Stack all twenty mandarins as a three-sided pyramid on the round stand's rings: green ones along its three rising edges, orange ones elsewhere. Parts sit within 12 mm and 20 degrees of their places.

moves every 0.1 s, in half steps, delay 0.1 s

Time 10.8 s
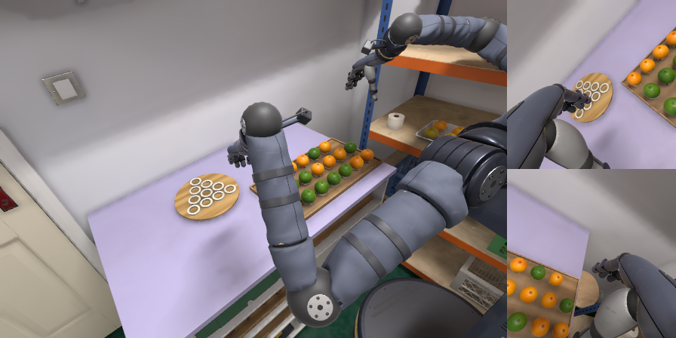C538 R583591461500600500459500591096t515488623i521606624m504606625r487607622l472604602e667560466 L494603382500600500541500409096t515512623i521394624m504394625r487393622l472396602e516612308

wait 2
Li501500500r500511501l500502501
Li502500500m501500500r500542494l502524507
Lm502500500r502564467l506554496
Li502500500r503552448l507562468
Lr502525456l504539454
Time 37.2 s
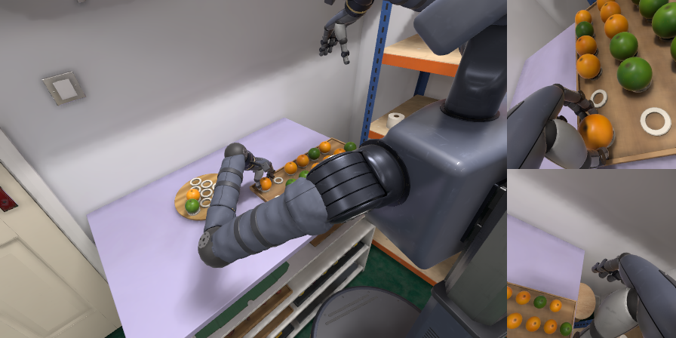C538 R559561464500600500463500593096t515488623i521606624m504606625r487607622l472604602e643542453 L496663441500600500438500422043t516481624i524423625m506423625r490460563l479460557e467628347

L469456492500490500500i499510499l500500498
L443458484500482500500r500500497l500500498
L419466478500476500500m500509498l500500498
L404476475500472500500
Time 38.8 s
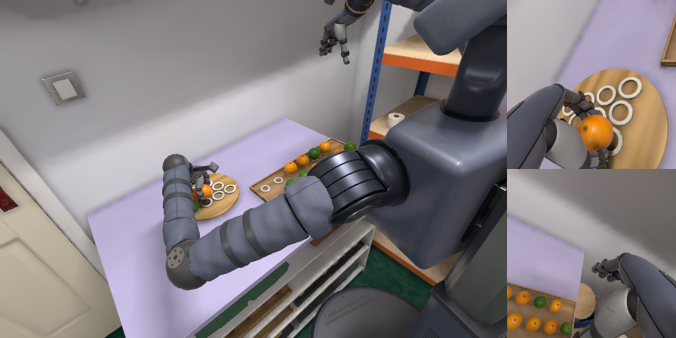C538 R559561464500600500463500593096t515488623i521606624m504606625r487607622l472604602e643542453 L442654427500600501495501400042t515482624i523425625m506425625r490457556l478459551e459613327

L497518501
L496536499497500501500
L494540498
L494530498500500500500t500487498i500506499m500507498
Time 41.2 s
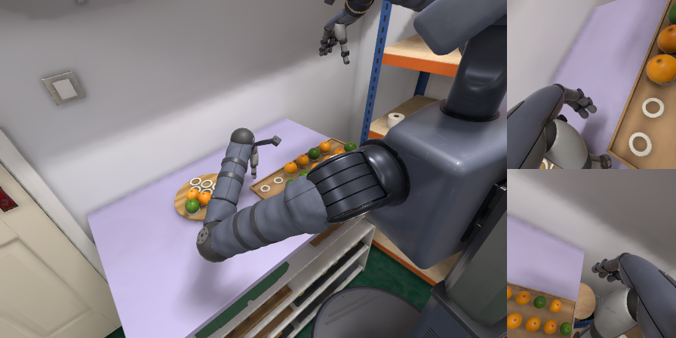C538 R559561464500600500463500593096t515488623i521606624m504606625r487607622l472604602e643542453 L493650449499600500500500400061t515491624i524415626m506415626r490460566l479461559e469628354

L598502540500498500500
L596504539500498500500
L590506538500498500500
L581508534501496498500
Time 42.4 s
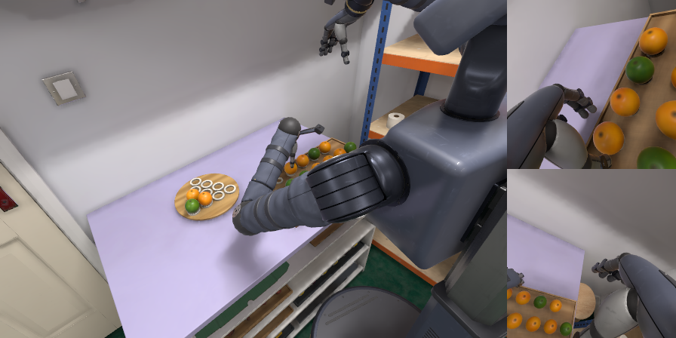C538 R559561464500600500463500593096t515488623i521606624m504606625r487607622l472604602e643542453 L523654462500600500503500400061t515491624i524415626m506415626r490460566l479461559e485636374

L498544499
L498550499t500494500i500502500m500503499r500500499
L500540500t500497500i500503500m500504500r501500500
L501526498t500489500i500511500m500511500r501500500
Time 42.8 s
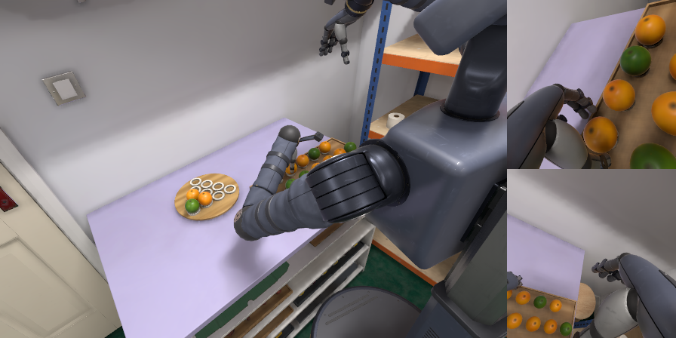C538 R559561464500600500463500593096t515488623i521606624m504606625r487607622l472604602e643542453 L523663462500600499503499400055t515488624i524417626m506418625r490460566l479461559e486638371

L501512498503500499500t500489500i500512500m500512500r500500501
Lt500489500i500512500m500510500
Lt500496499i500500499m500501499r499500500
L500500500t501489498i499502499m500503498r500500497l500500498
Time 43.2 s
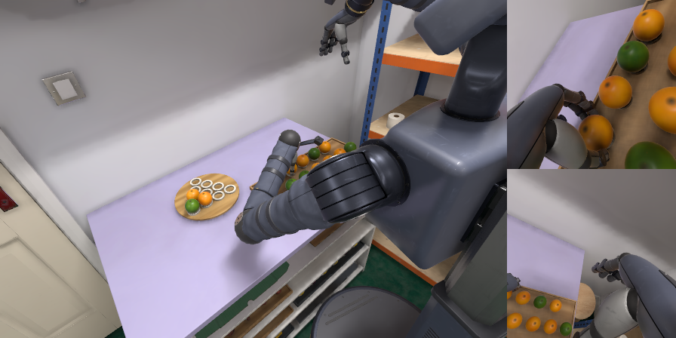C538 R559561464500600500463500593096t515488623i521606624m504606625r487607622l472604602e643542453 L523664462500600501503501400044t515484625i524424626m506425626r490460566l479461559e487639370

L500496500t501483496i499505498m500506497
L498482499t501484497i499506499r500500497l501500497
L492468497t501483497i499510499m500510498r500500497
L468462494500492500500r500500497l501499498
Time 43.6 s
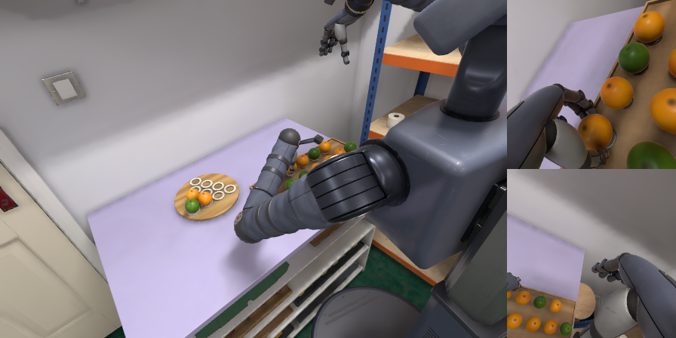C538 R559561464500600500463500593096t515488623i521606624m504606625r487607622l472604602e643542453 L523661462500600501503501400043t515481624i524423625m506424625r490460563l479461556e486638370

L444464487500484500500r500500497l500500498
L421470482500476500500r500500497l500500498
L407478477498472499500
L403484477500470500500r500499497l500499498e463482466
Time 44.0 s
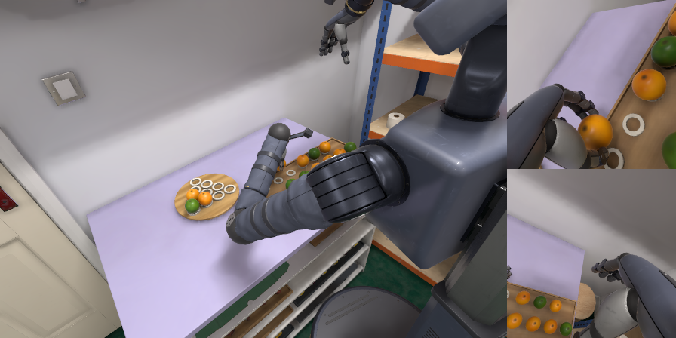C538 R559561464500600500463500593096t515488623i521606624m504606625r487607622l472604602e643542453 L507654458500600500519500402042t515482624i524425625m507425625r490460559l479460554e480635366

L401488476499468502500
L401490476499468502500
L401492476500470500500r500499499l500499498
L401494476500470500500
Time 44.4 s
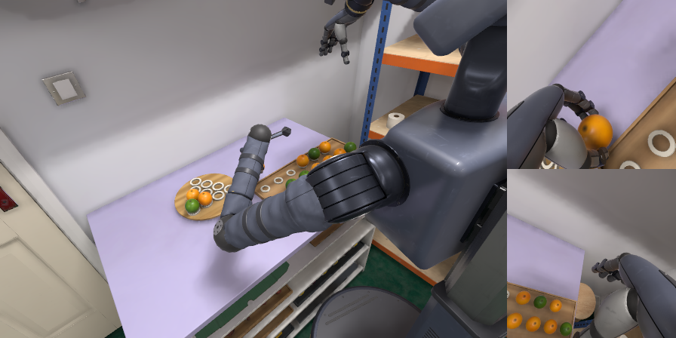C538 R559561464500600500463500593096t515488623i521606624m504606625r487607622l472604602e643542453 L486652453500600500541500409042t515482624i524425625m507425625r490459557l479459552e473632358

L402494479500468500500
L403496477500468500500r499499499
L403498477499470502500
L401500476499470502500
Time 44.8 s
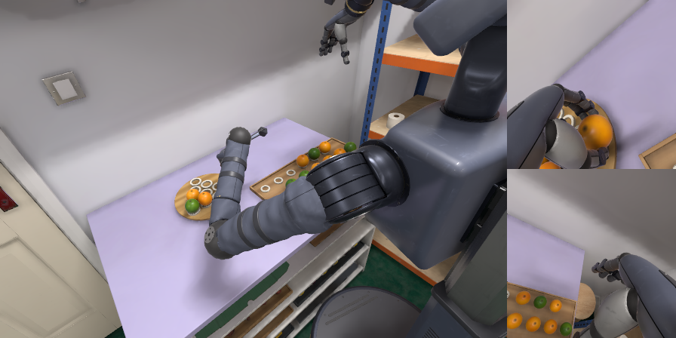C538 R559561464500600500463500593096t515488623i521606624m504606625r487607622l472604602e643542453 L465652448500600500561500421042t515482624i524425625m507425625r490458556l478458551e469629352

L403502477500470500500
L409504479500468500500
L419506481500470500500
L436508484499474502500e494490498
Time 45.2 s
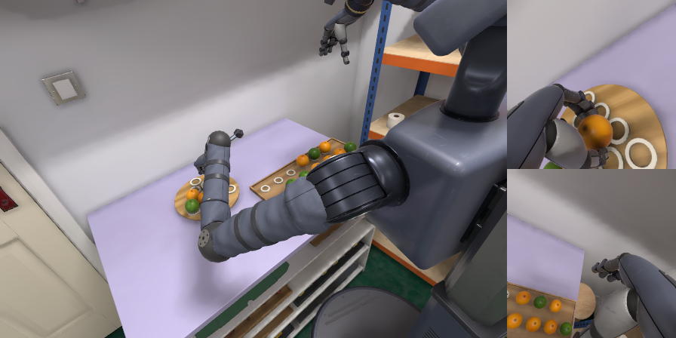C538 R559561464500600500463500593096t515488623i521606624m504606625r487607622l472604602e643542453 L445653444501600500577499437042t515482624i524425625m507425625r490458556l478458551e467627350

L456510490501478503500e497494501
L479508496501486503500
hold
hold
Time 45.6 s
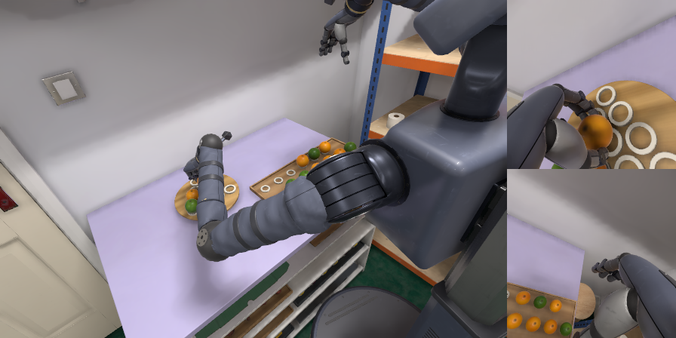C538 R559561464500600500463500593096t515488623i521606624m504606625r487607622l472604602e643542453 L439654442500600500584500445042t515482624i524425625m507425625r490458556l478458551e467626350

hold
hold
L501518496
L501534491501500498500
L499538490
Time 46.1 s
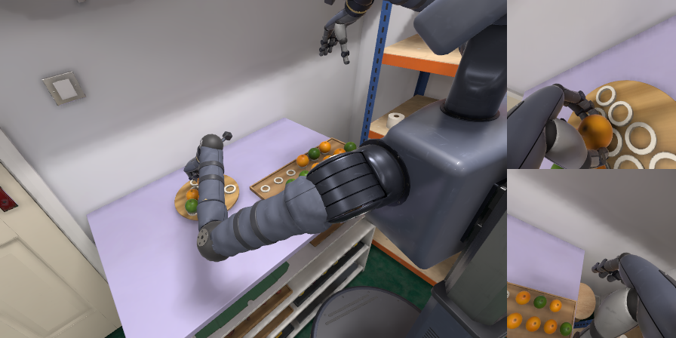C538 R559561464500600500463500593096t515488623i521606624m504606625r487607622l472604602e643542453 L439657442500600500584500445042t515482624i524425625m507425625r490458556l478458551e467628349

L497530493t501487498i499506499m500507499
L498520496t500496500i500502500m500502500
L499510497t500501500i500499500m500499500
Lt500502500i500498500m500498500
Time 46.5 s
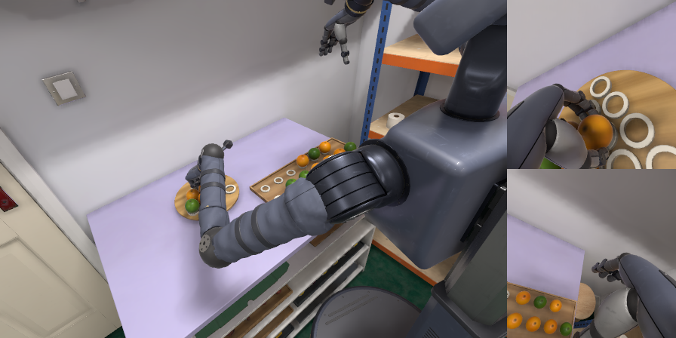C538 R559561464500600500463500593096t515488623i521606624m504606625r487607622l472604602e643542453 L439663441500600501584500445044t515483625i524424626m507425626r490458556l478458551e468629347

L500498500t500503500i500497500m500497500
L500496500t500503500i500496500m500496500
L500490500t500504500i500496500m500495500r500500503l500501504
L502478501m500497500r500501504l500501503
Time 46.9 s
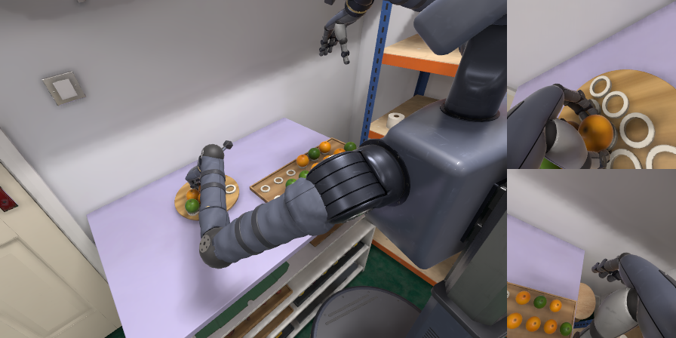C538 R559561464500600500463500593096t515488623i521606624m504606625r487607622l472604602e643542453 L439662440500600501584500445051t515486625i524420626m507420626r490458556l478459551e468629347

L508464503498502499500t500501500r500502507l501502506
L529456510500510500500l500500503
L556458517500518500500t500503500i500497500m500497500r500501505l500500503
L582466525500526500500r500500502l500500502
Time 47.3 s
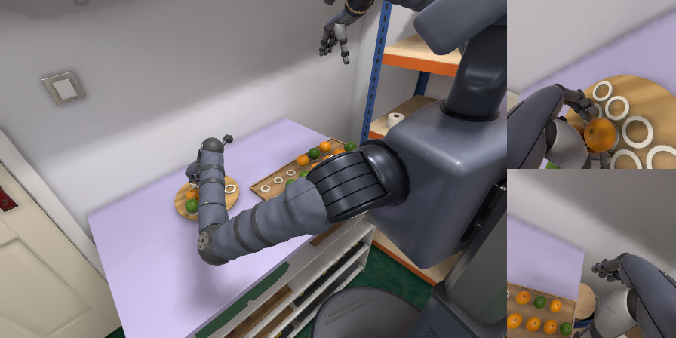C538 R559561464500600500463500593096t515488623i521606624m504606625r487607622l472604602e643542453 L443655442500600500581500441055t515488624i524418626m507418626r490460563l478460556e467627349

L596474532500530500500r500500502
L602482534500532500500
L602486534500534500500l501500501e511504531
L603490532498532499500
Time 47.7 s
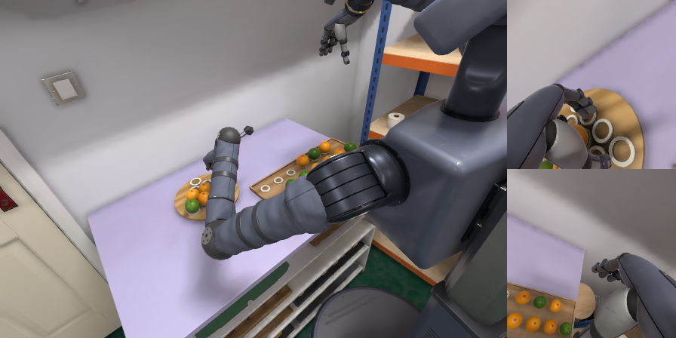C538 R559561464500600500463500593096t515488623i521606624m504606625r487607622l472604602e643542453 L463650448500600500566500425061t515491624i524416626m507415626r490460566l478460558e470629355

L603494532498532499500
L602496534501532498500l500501501
L602498534501534498500
L603498532500534500500
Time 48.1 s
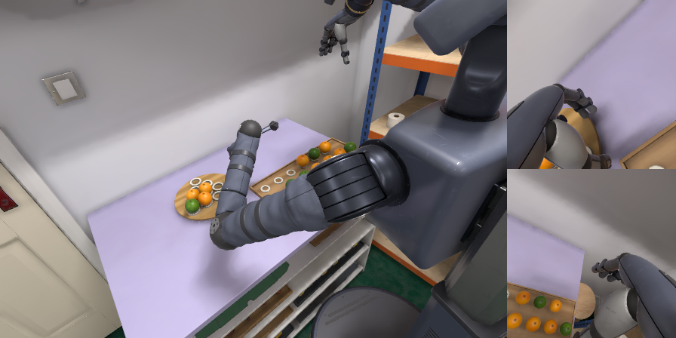C538 R559561464500600500463500593096t515488623i521606624m504606625r487607622l472604602e643542453 L485649455500600500546500411061t515491624i524416626m507415626r490460566l479461559e475631363

L603500532500532500500
L602502534501532498500
L602504534501532498500
L602506534500532500500
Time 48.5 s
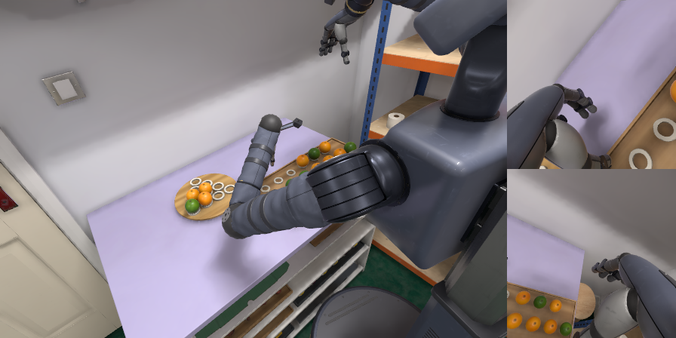C538 R559561464500600500463500593096t515488623i521606624m504606625r487607622l472604602e643542453 L508649463500600500523500403061t515491624i524416626m507415626r490460566l478461560e482633373

L601506532500532500500
L596508529501532498500e533498541
L585510527501532498500
L565514521500528500500
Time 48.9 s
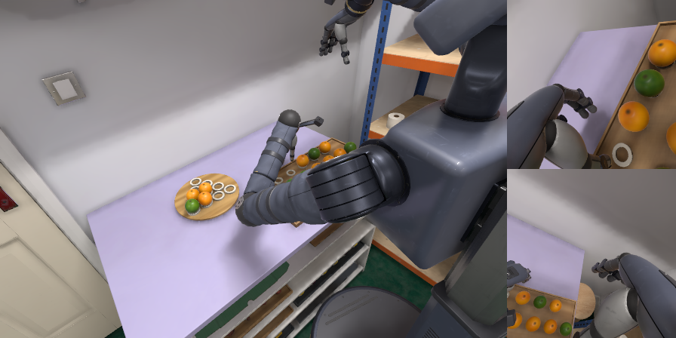C538 R559561464500600500463500593096t515488623i521606624m504606625r487607622l472604602e643542453 L526650469500600500502500400061t515491624i524416626m507415626r490460566l478461560e488633381

L546514513501522498500
L524510506501514498500
hold
hold
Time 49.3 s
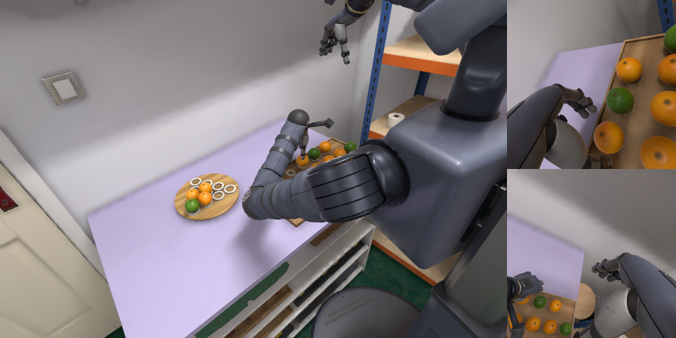C538 R559561464500600500463500593096t515488623i521606624m504606625r487607622l472604602e643542453 L537653472500600500485500401061t515491624i524416626m507415626r490460566l478461560e492633385

hold
hold
hold
L499524502t500499500i500501500m500501500
L499548502501498503500t500497500i500502500m500502500
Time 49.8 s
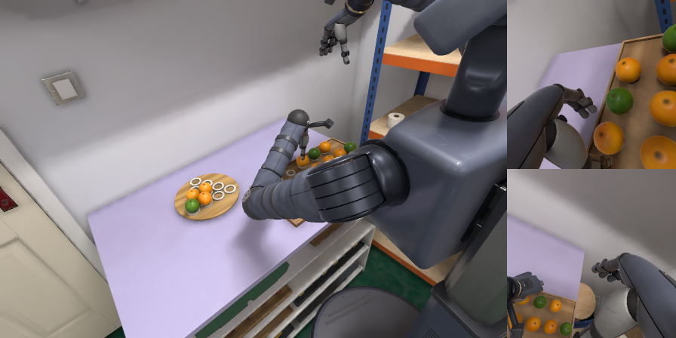C538 R559561464500600500463500593096t515488623i521606624m504606625r487607622l472604602e643542453 L537653472501600500485500401061t515491624i524416626m507415626r490460566l478461560e492634384

L498554499t500495500m500503500
L500542500t500497500i500503500m500503500
L500526500t500490500i500511500m500511500
L500512500t500489500i500512500m500513500
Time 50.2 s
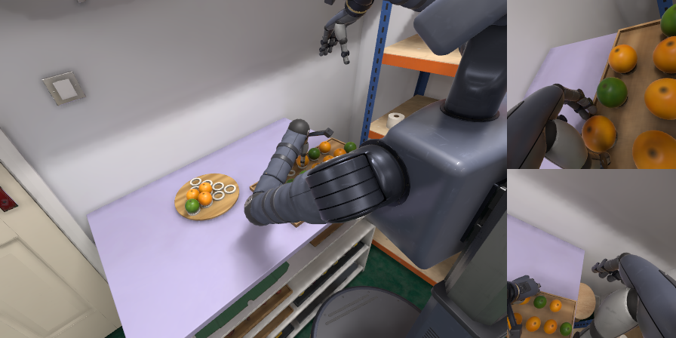C538 R559561464500600500463500593096t515488623i521606624m504606625r487607622l472604602e643542453 L537663472499600500486500401054t515488625i524418626m507419626r490460566l478461560e494637381

Lt500489500i500511500m500507500
Lt500498500i499501500m500502499
L499502497t501491498i499503499m499504498r500500498l501499498
L499498497t501484497i499507498m499507497r500500497
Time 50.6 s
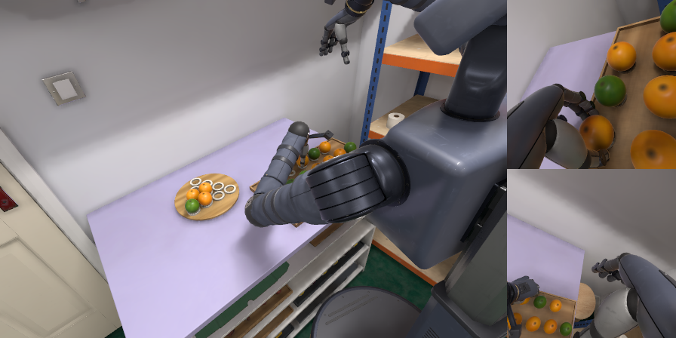C538 R559561464500600500463500593096t515488623i521606624m504606625r487607622l472604602e643542453 L537664472500600500486500401045t515484625i524424626m507424626r490460566l478461560e494637381

L498482499t501483496i499509498m500508497l501499497
L494466498t501482496i499511498m500510497r500500497
L470454495501504498500t501482497m500510498r500500497l500500498
L441454488500508500500l500500498
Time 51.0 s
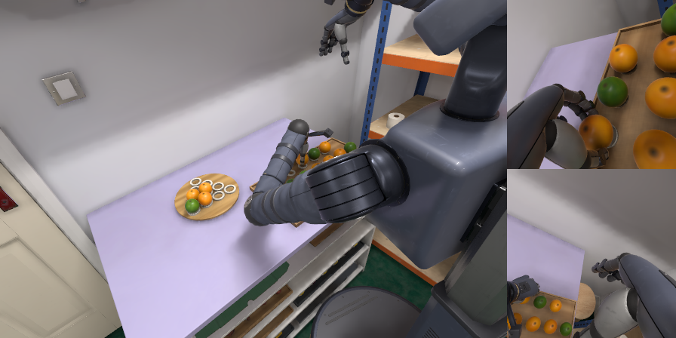C538 R559561464500600500463500593096t515488623i521606624m504606625r487607622l472604602e643542453 L536660472500600500486500401042t515482624i524425625m506425625r490460562l479460556e491635382

L417460481500512500500r500500497l500500498
L403468477500514500500
L396476477500514500500r500499497l500499498
L396480477500512500500
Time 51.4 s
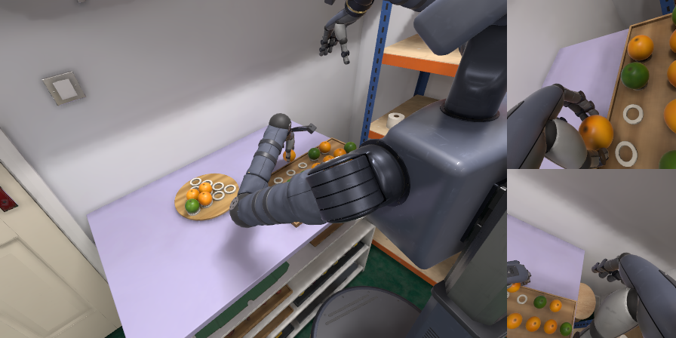C538 R559561464500600500463500593096t515488623i521606624m504606625r487607622l472604602e643542453 L520652468500600500479500402042t515482624i524425625m506426625r490460560l479460554e482631377

L394484476500512500500
L394488476500514500500r500499498l500499498
L394492476498514499500
L394492476498514499500
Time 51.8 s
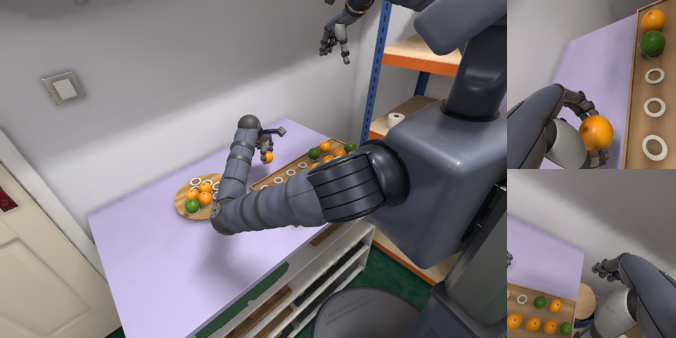C538 R559561464500600500463500593096t515488623i521606624m504606625r487607622l472604602e643542453 L494649463500600500468500405042t515482624i524425625m506426625r490459557l478459552e470624365

L394494476500514500500r500498499
L395496474500512500500
L395498474500512500500
L394498476500514500500
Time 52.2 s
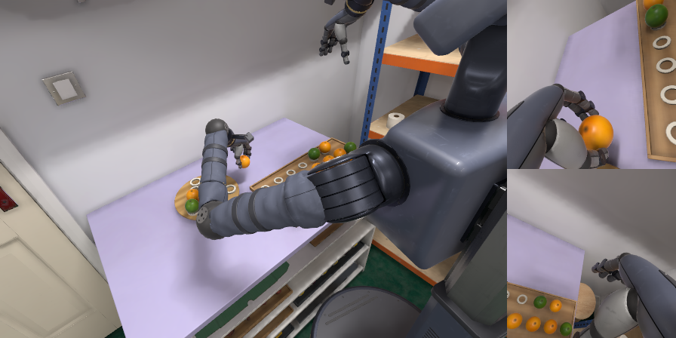C538 R559561464500600500463500593096t515488623i521606624m504606625r487607622l472604602e643542453 L472648457500600500459500409042t515482624i524425625m506426625r490457556l478458551e465619360

L394502476499514502500
L394502476499512502500
L396506477499514502500
L397508478502514501500
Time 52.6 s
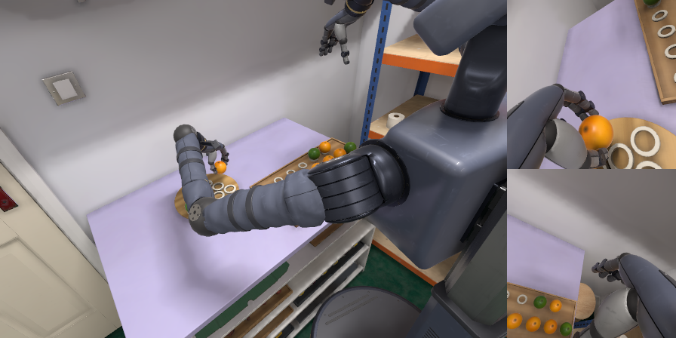C538 R559561464500600500463500593096t515488623i521606624m504606625r487607622l472604602e643542453 L449648452500600500450500413042t515482624i524425625m506426625r490457556l478458551e462613362

L404512478502514501500
L413516479499512502500
L435520486499512502500
L459522490499510502500
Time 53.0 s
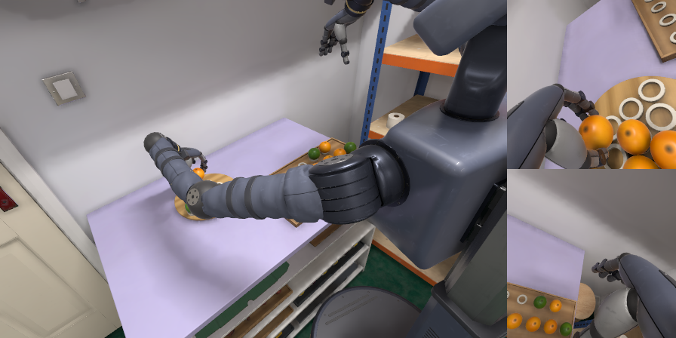C538 R559561464500600500463500593096t515488623i521606624m504606625r487607622l472604602e643542453 L429651448501600500442501419042t515483624i524426625m506426625r490457556l478458551e463604373

L482514495
L494506498
hold
hold
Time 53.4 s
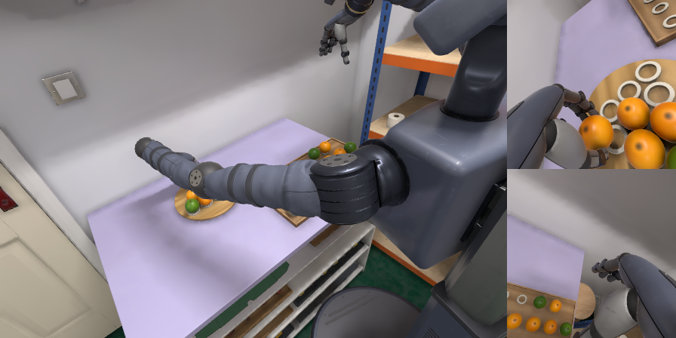C538 R559561464500600500463500593096t515488623i521606624m504606625r487607622l472604602e643542453 L425654447500600500439500421042t515483624i524426625m506426625r490457556l478458551e464601377

L501520498499502502500
L503538495
L505540496
L504530498t501486498i499507499m500506499
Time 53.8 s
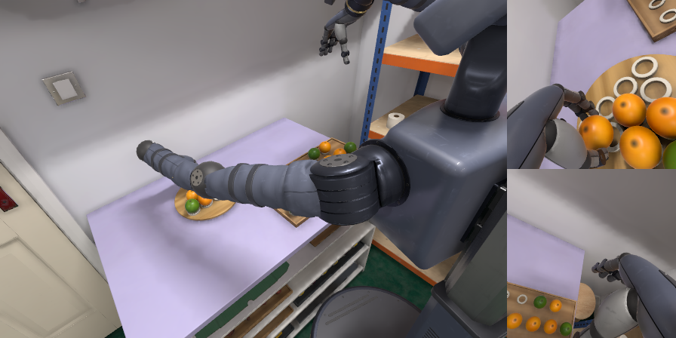C538 R559561464500600500463500593096t515488623i521606624m504606625r487607622l472604602e643542453 L426659446499600499438499421042t515483624i524426625m506426625r490457556l478458551e465603378

L502518497t500495500i500502500m500502500
L502510497t500501500i500499500m500499500
Lt500502500i500498500m500498500
Lt500503500i500497500m500497500
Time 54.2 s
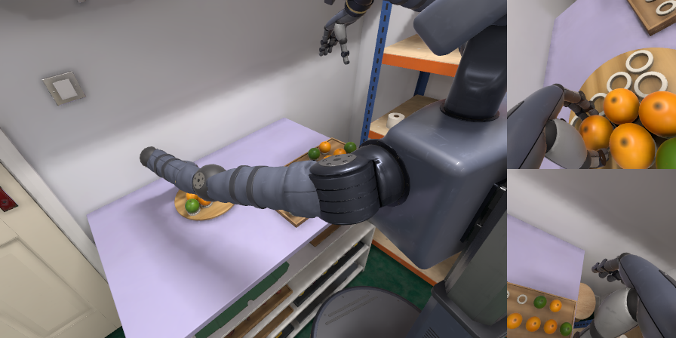C538 R559561464500600500463500593096t515488623i521606624m504606625r487607622l472604602e643542453 L426663446499600500438499422045t514484625i524424626m506424626r490457556l478458551e466604378

L498496499t501504500i500496500m500496500
L498490499t501504500i500495500m500494500r500502504l501502502
L503476499m500496500l501503503
L507466500t500502500i500497500m500497500r500502507l500501504
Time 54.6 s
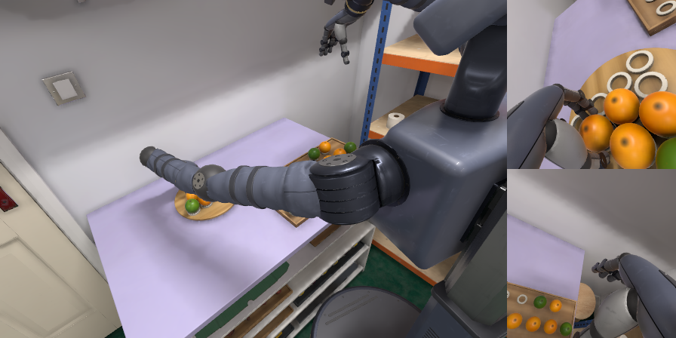C538 R559561464500600500463500593096t515488623i521606624m504606625r487607622l472604602e643542453 L426661446499600500438499421054t515488625i524419626m506419626r490458558l478459552e465604376

L523462498501496498500t500503500i500496500m500497500r500500504l500501503
L539466495501492498500r500500504l500500502e481534430
L553470492500490500500l500500502
L570476491500486500500r500500502
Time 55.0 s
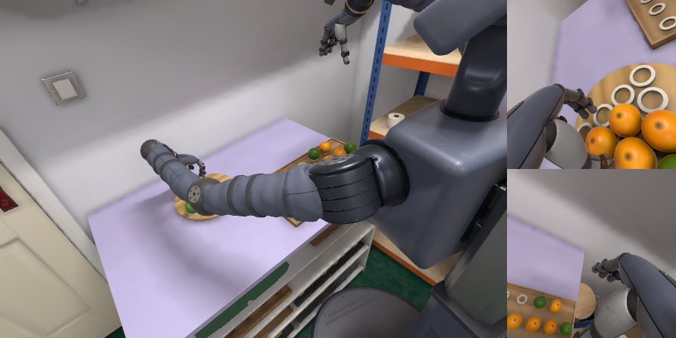C538 R559561464500600500463500593096t515488623i521606624m504606625r487607622l472604602e643542453 L432654445499600500441499419061t515491625i524415626m506416626r490459563l478461556e461610364

L589480491501482498500r500500502l501500502
L602484490501480498500l501500502
L610486489501478498500r500501501
L613490488501478498500l500500502
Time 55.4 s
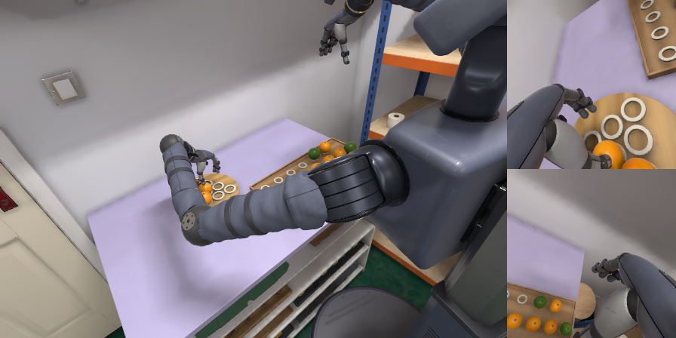C538 R559561464500600500463500593096t515488623i521606624m504606625r487607622l472604602e643542453 L451650443499600500453499412061t515492625i524415626m506415626r490459565l479461558e460616348

L616494487501478498500
L616496487499478497500
L615498489499478497500
L613500488500478500500
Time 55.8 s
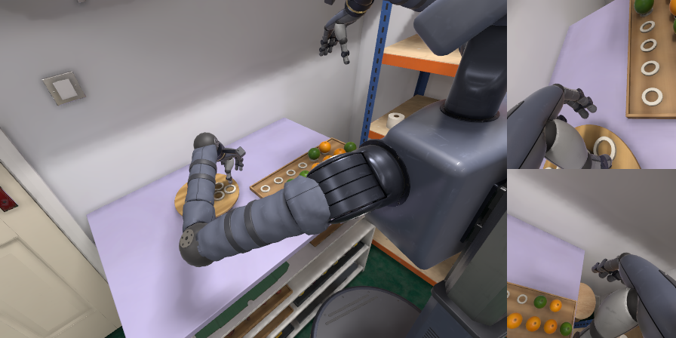C538 R559561464500600500463500593096t515488623i521606624m504606625r487607622l472604602e643542453 L472649441499600500466500406061t515492625i524415626m506415626r490460566l479461560e461618342

L613504488500478500500
L613506488499478497500
L613508488499478497500
L608510489500478500500
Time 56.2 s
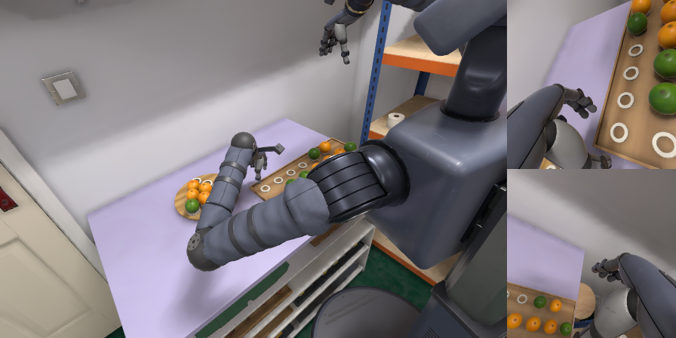C538 R559561464500600500463500593096t515488623i521606624m504606625r487607622l472604602e643542453 L500650438500600500484500401061t515492625i524415626m506415626r490460566l479461560e466626345

L599512491500478500500
L579512492500480500500
L558514492500482500500
L532512495500488500500
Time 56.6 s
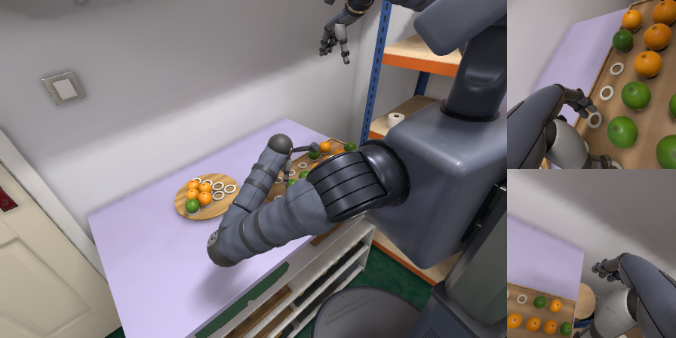C538 R559561464500600500463500593096t515488623i521606624m504606625r487607622l472604602e643542453 L517652436500600500498500400061t515492625i524415626m506415626r490460566l479461560e473634351

hold
hold
L500500500
Lt500499500i500501500m500501500
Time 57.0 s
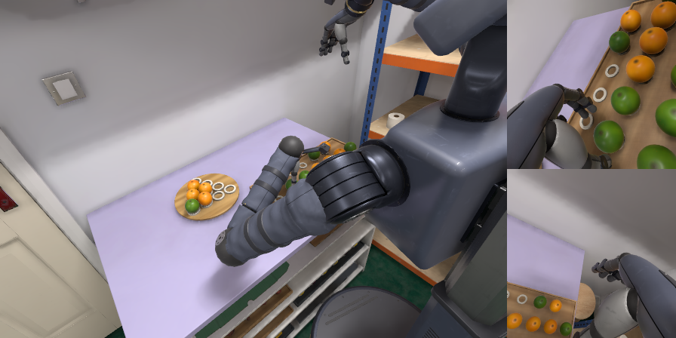C538 R559561464500600500463500593096t515488623i521606624m504606625r487607622l472604602e643542453 L521654435500600500503500400061t515492625i524415626m506415626r490460566l479461560e476636352

L502516501498500499500t500497500m500502499
L501538503t500500499
L501548503t500497500i500501500m500502500
L499544502t499500500
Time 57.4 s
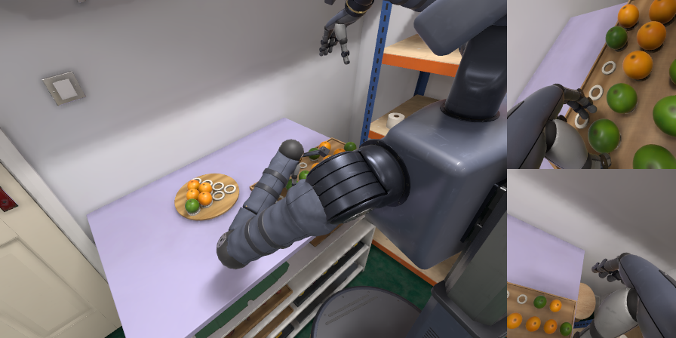C538 R559561464500600500463500593096t515488623i521606624m504606625r487607622l472604602e643542453 L522659436500600500503500400059t515490624i524416626m506417625r490460566l479461560e476637351

L500530500t500491500i500509500m500509500
L500516500t500488500i500512500m500512500
L500506500i500512500m500511500
Lt500499500i500499500m500500499
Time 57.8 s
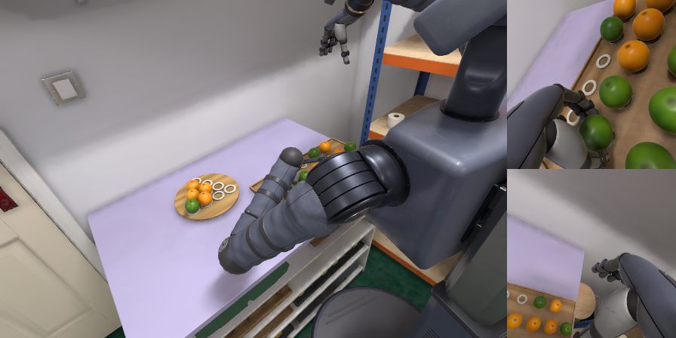C538 R559561464500600500463500593096t515488623i521606624m504606625r487607622l472604602e643542453 L522664436500600500503500400045t515484625i524425626m506425626r490460566l479461560e477639349

Lt500492499i499500499m500502498r500500499l500500498
L501500498t501485498i499504499m500505498r500500497
L500486500t501484497i499507499m500508498l501500497
L496470502t501483497i499509499m500510498r500500497
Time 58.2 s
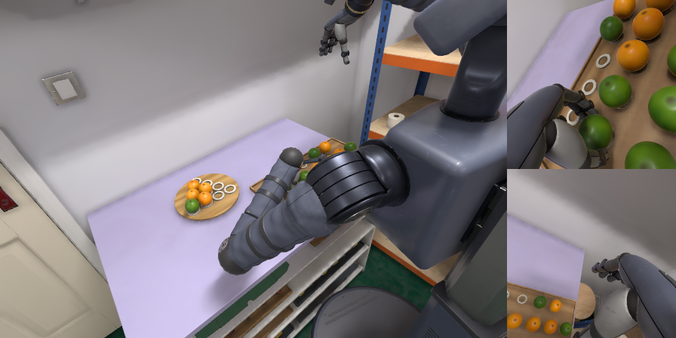C538 R559561464500600500463500593096t515488623i521606624m504606625r487607622l472604602e643542453 L522663436500600500503500400043t515482624i524424625m506424625r490460563l479461558e477639349

L476462508500496500500t501483497i499510499m500511498r500500497l501499497
L448464514500488500500
L422470521500480500500r500500497l500500498
L406478522500476500500r500500497l500500498
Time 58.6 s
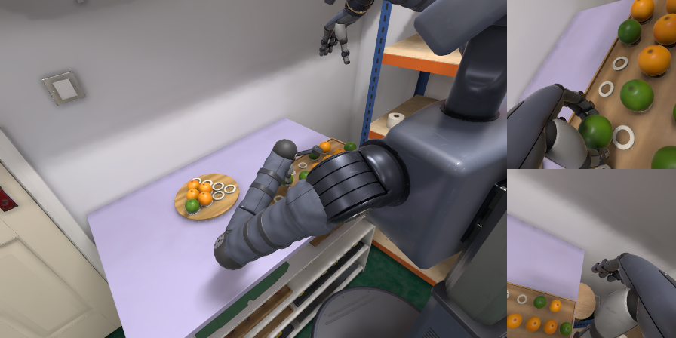C538 R559561464500600500463500593096t515488623i521606624m504606625r487607622l472604602e643542453 L512656439500600500511500401042t515482624i524425626m506425625r491460560l479460555e474635350

L400484525500474500500
L400486525500472500500r499499498l500499498
L401488526500472500500
L400492525500472500500
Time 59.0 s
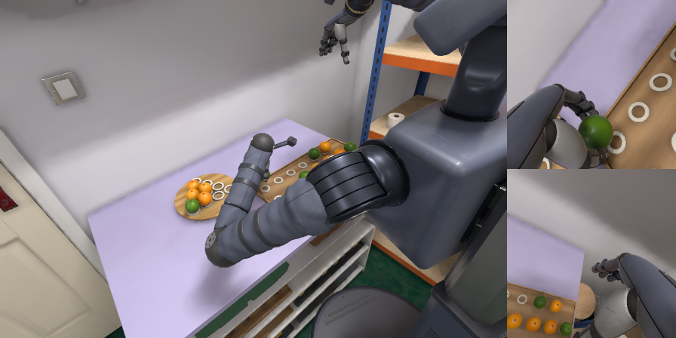C538 R559561464500600500463500593096t515488623i521606624m504606625r487607622l472604602e643542453 L490653444501600499531499405042t515482625i524425626m506425625r490459558l479459552e470631350

L399492527499472502500t500483496r500499499l500499499
L400494525501472503500
L400494525502472501500
L400496525502472501500r500499499l500500499
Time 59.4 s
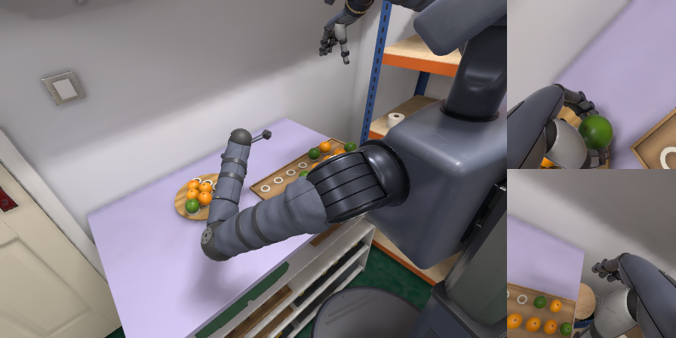C538 R559561464500600500463500593096t515488623i521606624m504606625r487607622l472604602e643542453 L468652450501600499550499413042t515482624i524425626m506425625r490459557l478458552e468628352

L399496527502472501500
L399500527499472502500
L400500525499472502500e496478536
L401502526501472503500
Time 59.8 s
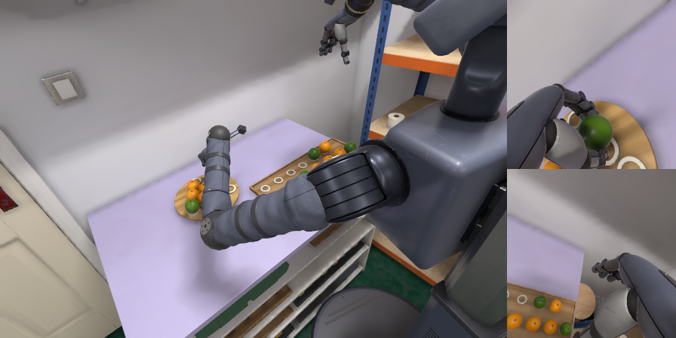C538 R559561464500600500463500593096t515488623i521606624m504606625r487607622l472604602e643542453 L447652455501600499567499425042t515482624i524425626m506425625r490458556l478458551e468624360

L405504524501472503500
L414506522502474501500
L430508519502476501500
L451510513501478503500
